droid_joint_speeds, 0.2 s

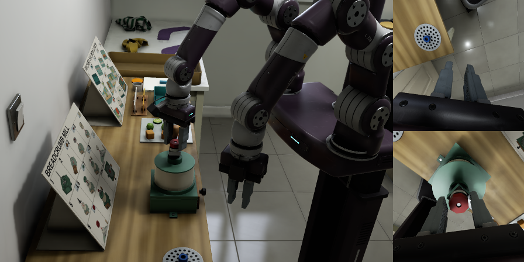R joints -14 23 29 93 1 35 157, 443 -91 209, 0 1 -100, 59 -81 -1, 42. L joints 10 7 34 102 0 37 36, 396 249 251, -1 0 -100, -71 70 0, 23. Torso joints 835. Base. Camera 788 969 869, -31 -82 -48, -94 32 7

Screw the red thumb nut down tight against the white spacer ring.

[0.00, 0.01, 0.00, -0.02, 0.00, 0.03, -1.86, 0.56, 0.00, 0.00, 0.00, 0.00, 0.00, 0.00, 0.00, 0.75, 0.000, 0.000, 0.000, 0.00]
